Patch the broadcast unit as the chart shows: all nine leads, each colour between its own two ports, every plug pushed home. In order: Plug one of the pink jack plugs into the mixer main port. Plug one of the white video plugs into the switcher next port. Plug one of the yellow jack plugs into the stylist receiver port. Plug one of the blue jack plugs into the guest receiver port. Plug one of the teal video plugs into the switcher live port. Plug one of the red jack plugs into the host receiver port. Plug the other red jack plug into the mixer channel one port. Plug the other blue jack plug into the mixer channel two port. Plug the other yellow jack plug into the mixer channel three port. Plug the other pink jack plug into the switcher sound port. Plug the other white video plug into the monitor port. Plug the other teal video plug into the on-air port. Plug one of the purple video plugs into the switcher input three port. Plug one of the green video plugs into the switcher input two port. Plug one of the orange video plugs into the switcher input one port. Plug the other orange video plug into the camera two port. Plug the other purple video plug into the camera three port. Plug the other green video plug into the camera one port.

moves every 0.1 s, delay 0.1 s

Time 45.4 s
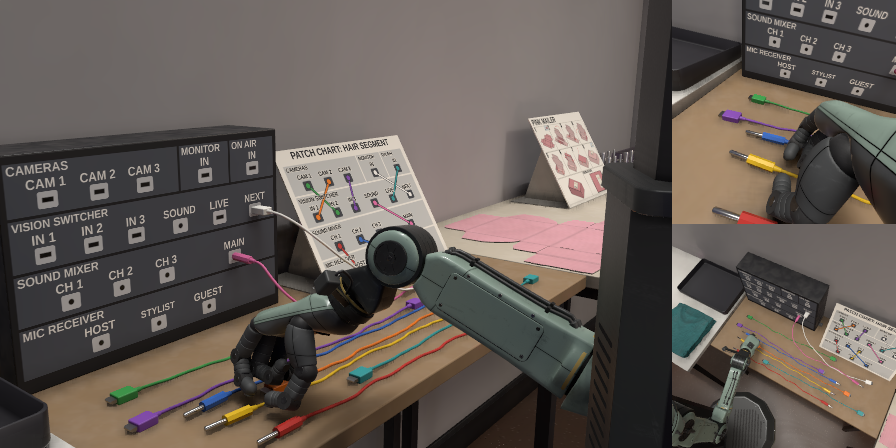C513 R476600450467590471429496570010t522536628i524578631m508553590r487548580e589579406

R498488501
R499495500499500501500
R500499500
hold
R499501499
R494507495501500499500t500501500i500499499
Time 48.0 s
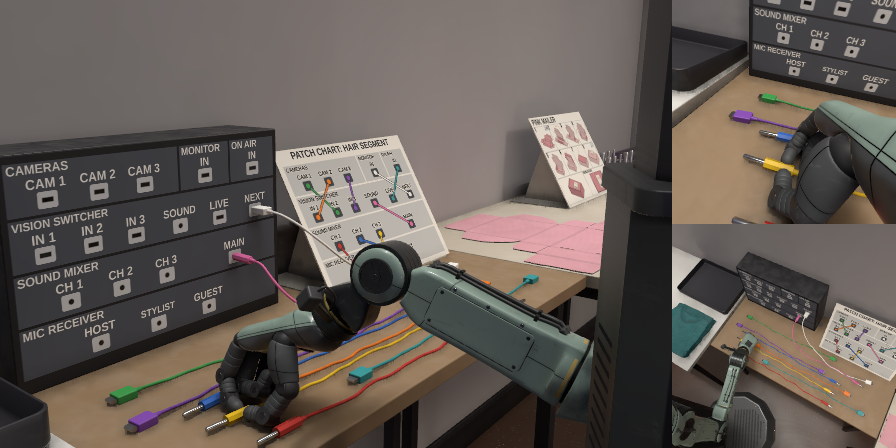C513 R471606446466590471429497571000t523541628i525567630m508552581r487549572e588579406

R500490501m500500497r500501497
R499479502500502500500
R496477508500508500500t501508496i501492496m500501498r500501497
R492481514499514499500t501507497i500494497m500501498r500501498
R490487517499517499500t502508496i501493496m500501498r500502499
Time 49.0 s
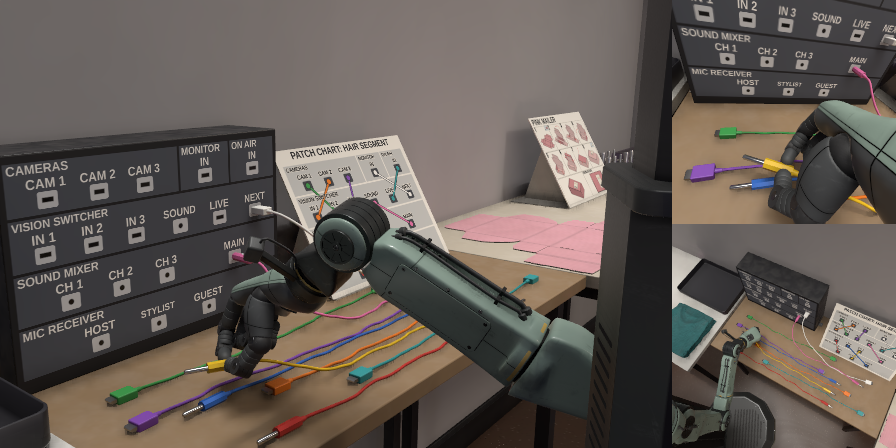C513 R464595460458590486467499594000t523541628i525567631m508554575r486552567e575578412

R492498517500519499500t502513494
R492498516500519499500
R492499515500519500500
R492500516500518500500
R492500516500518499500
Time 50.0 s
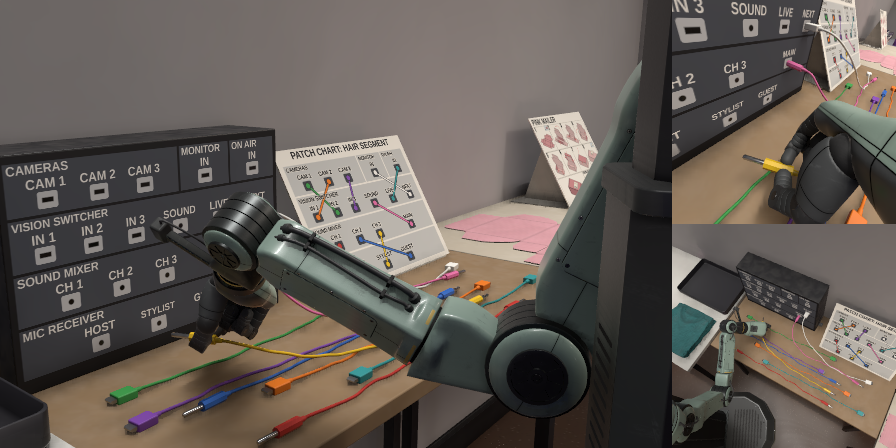C513 R455595479460590516538500592000t523541628i525567631m508554575r486552567e547571418

R489504517500519500500
R487506518500517500500
R485506519500513500500
R484506517500509500500
R490503510
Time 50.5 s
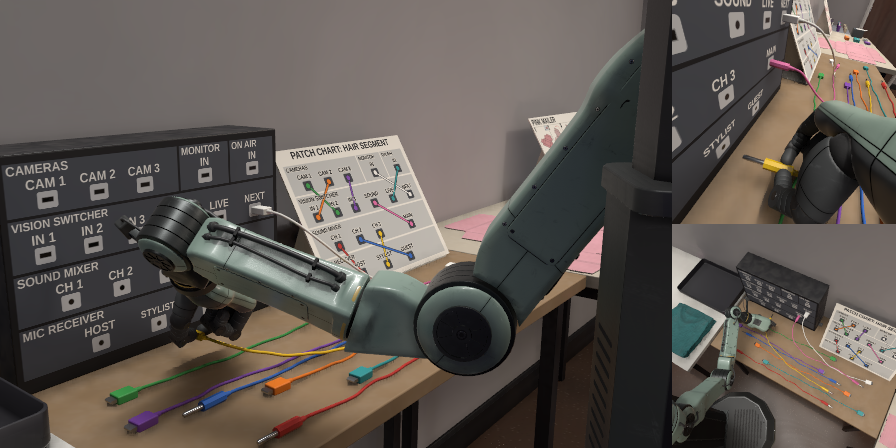C513 R449597489466590527563500577000t523541628i525567631m508554575r486552567e533563423

R497500503
Rt502511494i502490495
Rt501508496i501494497
Rt501506497i501495498
hold
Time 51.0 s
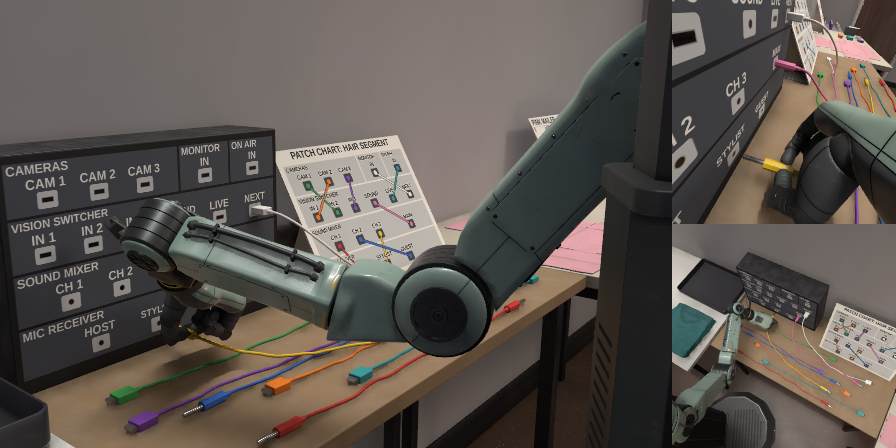C513 R446598491467590528566500575000t523541628i525567631m508554575r486552567e529560425

R497499502
R494499504
R494499505
R495499504
R495500504
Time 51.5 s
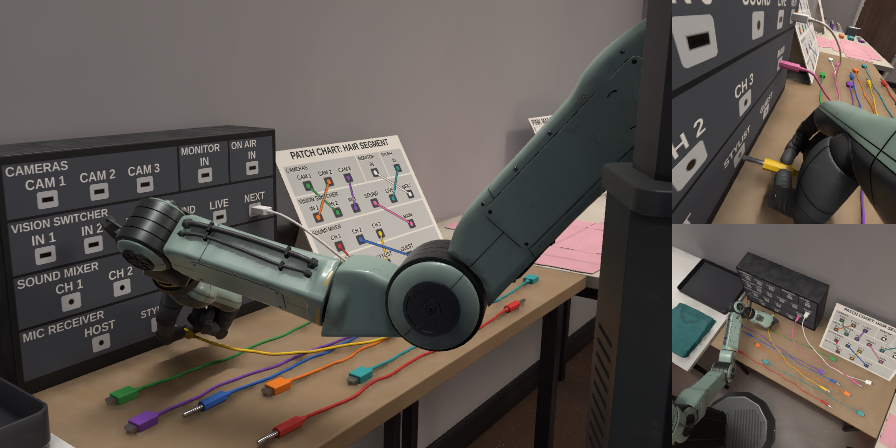C513 R444598493467590528566500575001t523541628i525568632m508554575r486552567e526558426

R496500504
hold
R499499500
hold
hold
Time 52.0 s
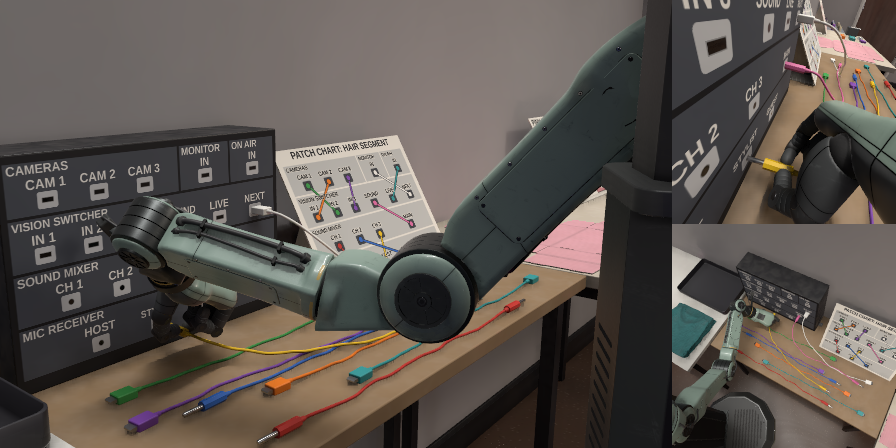C513 R442598494467590528566500575001t523541628i525568632m508554575r486552567e525557427

R500500500
R499500501t501507497i501493497r500499500
R497500503t502510496i502491495
R495500504
R494500505i502490495
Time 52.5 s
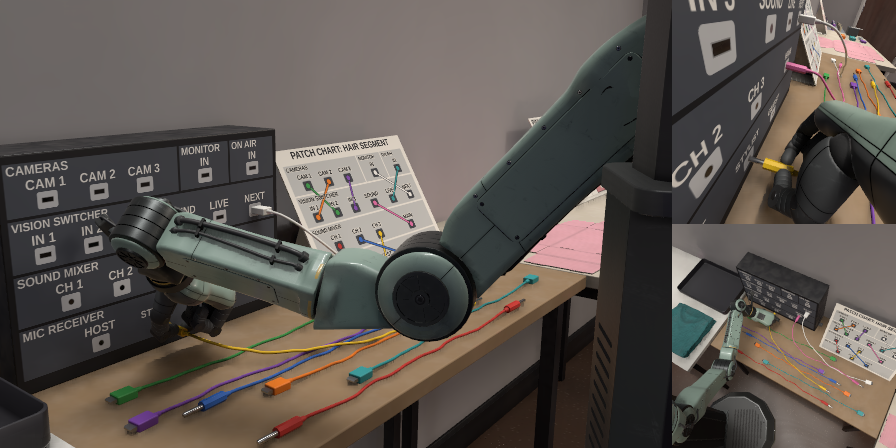C513 R441598495467590528566500575000t523541628i525568631m508554575r486551567e524556427

R493500506t501508496i501492496
R495500504t500503499i500497499
Rt501500500i500501500
Rt501499500
Rt501499500i500501500
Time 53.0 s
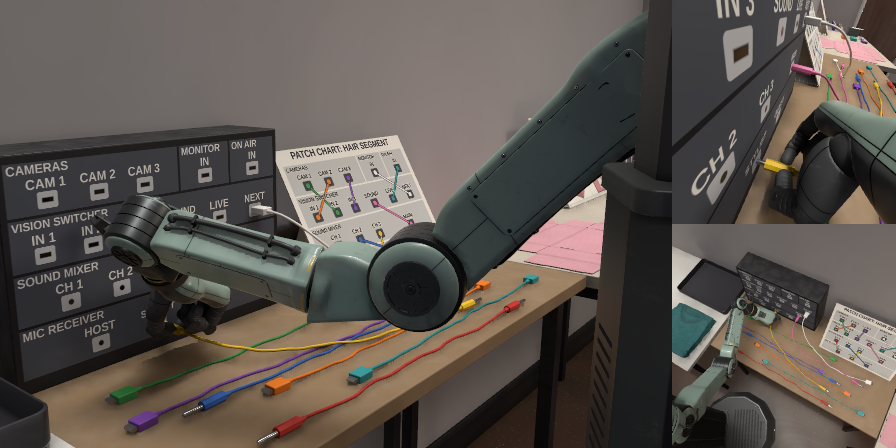C513 R439598496467590529566500575001t522541628i525569632m508554575r486551567e522554428

Rt500499500i500501500
Rt500497500i499503500
Rt500494500i499508499m500499504r500499503
Rt500494500i499506499m500498508r500498507
Rt500498500m500498509r500497508
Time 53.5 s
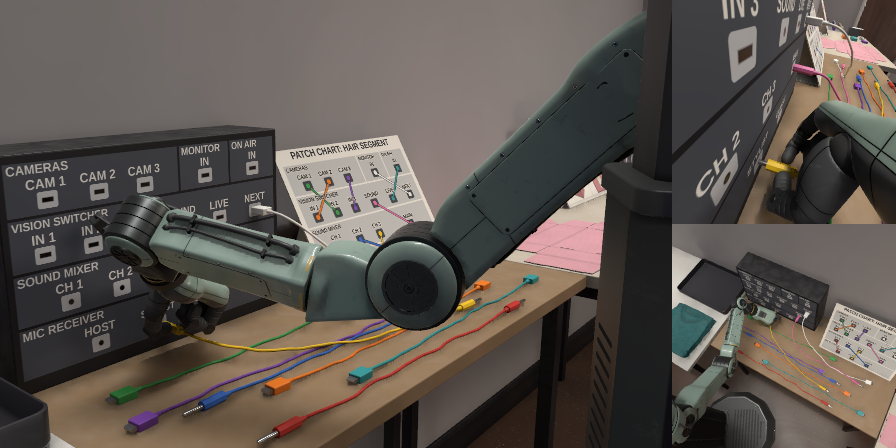C513 R439598497467590528566500575009t523536628i524574631m508553578r487551569e522554428

Rt500501501m500499508r500498508
Rt500503501m500500506
R501500499r500500503
R503501497m500501502
R506501495r500500501
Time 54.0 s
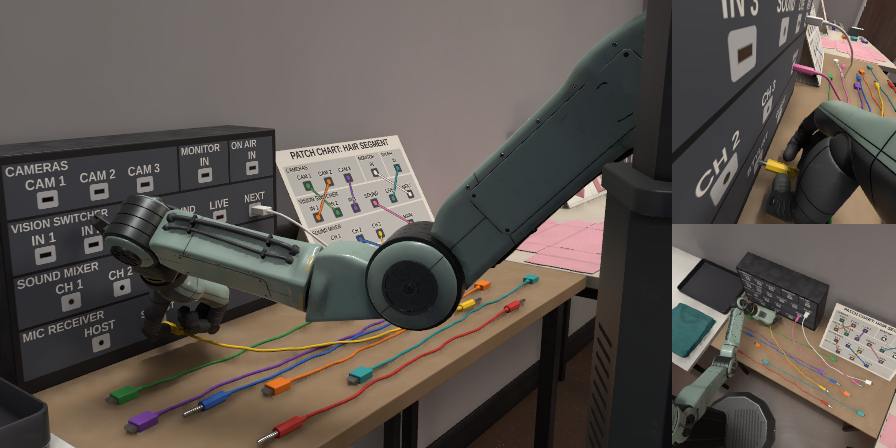C513 R440598496467590528566500575008t523537629i523576631m508552588r487548579e523554428

R509502492
R510503490i500498500m500500501
R509502492t500504500i501495500
R506501496
Ri501495500
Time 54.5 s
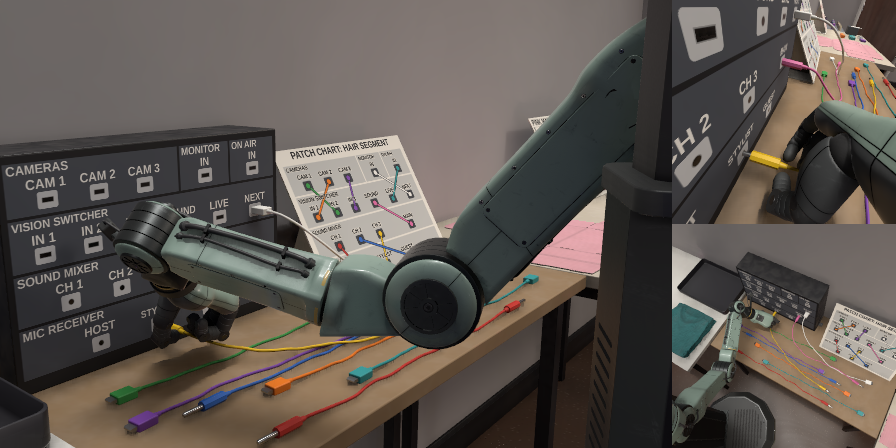C513 R444599492467590528566500575004t523539629i524573631m508552590r487548579e528559425

Rt499503499i500495500
R499500501i500495500
Rt500503500i501495500
R499499501t500503500i501495500
R498499501t500504500
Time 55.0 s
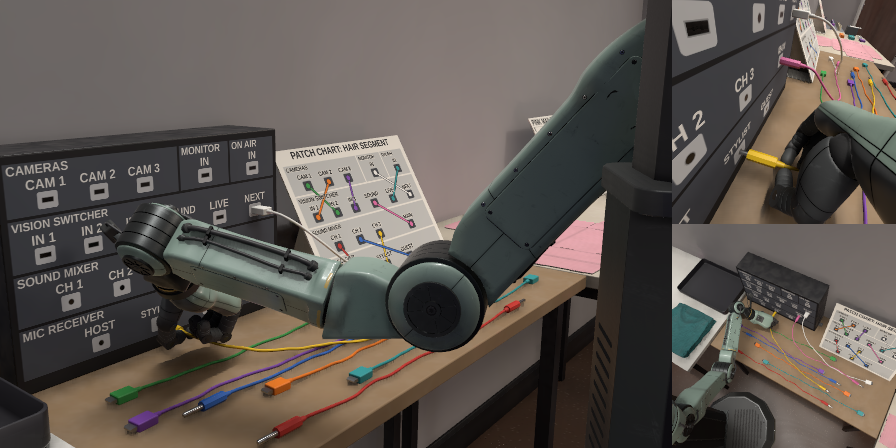C513 R444600492467590528566500575000t522543629i525566631m508552590r487548579e527558425

R497499502t500502499i500497498
R495500504t502510495i502490494m500500497r500501498
R493500506t503517491i503483489m500499496r500500496
R492499507t504520489i504480487
R491498507m500500496r500500497
